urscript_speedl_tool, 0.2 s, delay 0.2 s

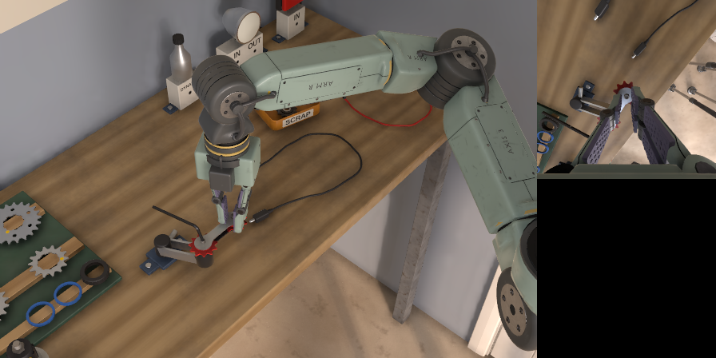R -58 842 727, 0 100 0, 98 0 -21, 15. Camera 940, 0 72 69, 100 0 0

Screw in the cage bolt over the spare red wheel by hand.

speedl(in_tool([0.001, 0.015, -0.002, 0.00, 0.00, -2.19]), a=5)
rq_move(223)
